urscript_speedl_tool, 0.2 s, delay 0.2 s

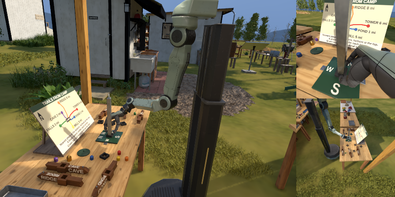R -248 693 1227, -10 86 -51, -99 -3 14, 27, tips 19 24 148, 20 87 150, 8 54 75, -13 52 67. Base. Camera 740, 2 33 94, 100 -5 0

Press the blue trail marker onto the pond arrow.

speedl(in_tool([0.069, 0.017, -0.217, 0.10, -0.09, -0.14]), a=5)
rq_move(207)
set_thumb([0.000, 0.007, 0.000])
set_index([0.000, -0.005, 0.000])
set_middle([0.000, 0.000, 0.000])
set_ring([0.000, 0.000, 0.000])
set_base([0.000, 0.000, 0.00])
